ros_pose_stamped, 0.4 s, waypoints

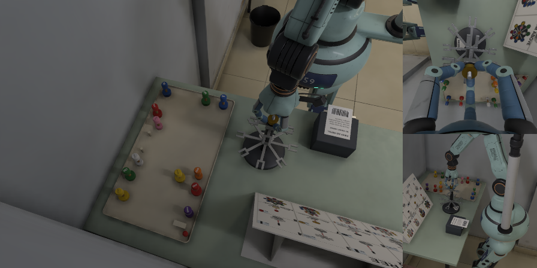R 362 -94 992, -1 1 -100, 91 -41 -1, 23, tips 0 -20 147, 18 9 146, -16 11 146. Base. Camera 775 -110 1677, -41 -20 -89, -32 94 -7
pose: {position: {x: 0.3621, y: -0.0935, z: 0.9915}, orientation: {x: -0.840, y: -0.542, z: 0.002, w: 0.005}}
gripper: {position: 0.0235}
thumb: {thumb_x: 0.0000, thumb_y: -0.0198, thumb_z: 0.1466}
index: {index_x: 0.0177, index_y: 0.0087, index_z: 0.1462}
middle: {middle_x: -0.0163, middle_y: 0.0110, middle_z: 0.1461}
base: {forward: 0.0000, left: 0.0000, turn_left: 0.000}

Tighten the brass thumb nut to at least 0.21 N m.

pose: {position: {x: 0.3630, y: -0.0929, z: 0.9925}, orientation: {x: -0.991, y: -0.131, z: 0.003, w: 0.001}}
gripper: {position: 0.0092}
thumb: {thumb_x: 0.0000, thumb_y: -0.0096, thumb_z: 0.1424}
index: {index_x: 0.0049, index_y: 0.0049, index_z: 0.1404}
middle: {middle_x: -0.0063, middle_y: 0.0000, middle_z: 0.1401}
